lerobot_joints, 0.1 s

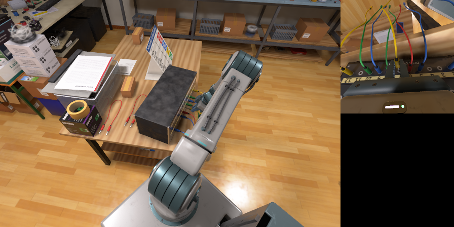R joints 81 64 16 90 27 33 -120, 354 -471 810, 45 19 -87, -40 91 0, 12. Torso joints 610. Base. Head -44 52. Camera -22 97 1615, 44 -43 -79, -70 -72 0
{"j1.pos": 80.9, "j2.pos": 64.5, "j3.pos": 16.5, "j4.pos": 89.8, "j5.pos": 26.6, "j6.pos": 33.0, "j7.pos": -120.3, "grip.pos": 11, "t1.pos": 610.0, "forward.pos": 0.0, "left.pos": 0.0, "turn_left.pos": 0.0, "pan.pos": -44.2, "tilt.pos": 51.9}

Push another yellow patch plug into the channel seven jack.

{"j1.pos": 81.3, "j2.pos": 64.8, "j3.pos": 17.3, "j4.pos": 90.4, "j5.pos": 26.6, "j6.pos": 32.4, "j7.pos": -121.4, "grip.pos": 0, "t1.pos": 610.0, "forward.pos": 0.0, "left.pos": 0.0, "turn_left.pos": 0.0, "pan.pos": -44.2, "tilt.pos": 51.9}
